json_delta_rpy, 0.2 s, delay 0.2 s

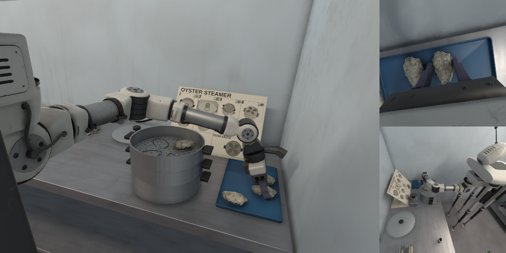R 695 -465 27, 3 -42 -91, -100 -4 -1, 48. Base. Camera 21 -374 483, 89 25 -37, 29 -95 6

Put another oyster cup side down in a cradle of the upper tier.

{"arm": {"position": {"x": -5.9, "y": 17.0, "z": 32.3}, "rotation": {"roll": 0.0, "pitch": 0.0, "yaw": -2.9}, "grip": 0.35}}
